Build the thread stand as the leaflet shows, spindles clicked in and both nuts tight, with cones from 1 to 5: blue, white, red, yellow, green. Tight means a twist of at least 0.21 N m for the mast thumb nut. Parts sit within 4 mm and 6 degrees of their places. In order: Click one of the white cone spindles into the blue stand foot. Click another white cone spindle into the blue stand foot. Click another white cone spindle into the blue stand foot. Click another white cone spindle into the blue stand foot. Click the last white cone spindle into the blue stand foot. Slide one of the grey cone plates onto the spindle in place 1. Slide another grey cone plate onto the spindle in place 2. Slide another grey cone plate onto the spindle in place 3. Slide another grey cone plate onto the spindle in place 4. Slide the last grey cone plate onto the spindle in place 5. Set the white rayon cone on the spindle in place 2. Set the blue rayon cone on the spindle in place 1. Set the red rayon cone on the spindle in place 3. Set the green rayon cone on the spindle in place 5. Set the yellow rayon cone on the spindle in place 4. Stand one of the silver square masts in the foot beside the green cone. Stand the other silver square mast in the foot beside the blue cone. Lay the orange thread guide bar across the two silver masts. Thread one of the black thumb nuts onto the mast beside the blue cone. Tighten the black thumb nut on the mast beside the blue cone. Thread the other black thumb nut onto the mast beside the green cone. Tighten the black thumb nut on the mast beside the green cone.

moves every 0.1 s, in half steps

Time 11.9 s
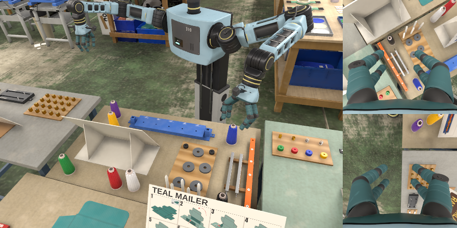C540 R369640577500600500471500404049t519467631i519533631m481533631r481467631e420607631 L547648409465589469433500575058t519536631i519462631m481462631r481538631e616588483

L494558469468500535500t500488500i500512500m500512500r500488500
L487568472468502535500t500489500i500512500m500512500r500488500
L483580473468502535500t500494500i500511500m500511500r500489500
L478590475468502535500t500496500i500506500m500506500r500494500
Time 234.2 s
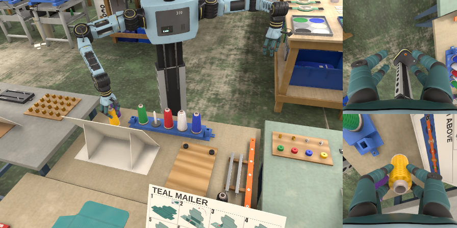C540 R401713512500600500436500423023t519481630i519520631m481519631r481481631e371620571 L625655556500600500437500422048t519532631i519468631m481468631r481532631e618612631

R593450448500466500500t499518493i500472487m500473487r500528486e531512440
R606452446500464500500e540512428
R613448450500464500500t500517493r500527487
R617444457500466500500
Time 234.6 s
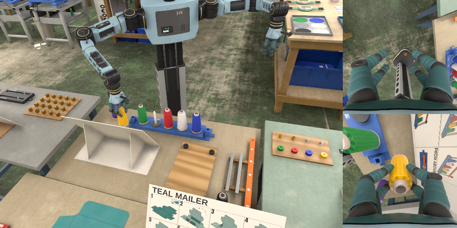C540 R419704503500600500453500412023t519481630i519520631m481519631r481482630e377622561 L625655556500600500437500422048t519532631i519468631m481468631r481532631e618612631

R618440470500468500500
R619438480500472500500
R618436499498476499500
R616438515498480499500
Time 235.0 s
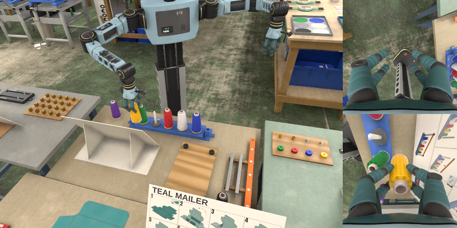C540 R439694498499600500469500405022t519481630i519520631m481519631r481482630e385623550 L625655556500600500437500422048t519532631i519468631m481468631r481532631e618612631

R610446536500484500500e542490460
R599458554501488498500
R577478558501492498500
R556498552
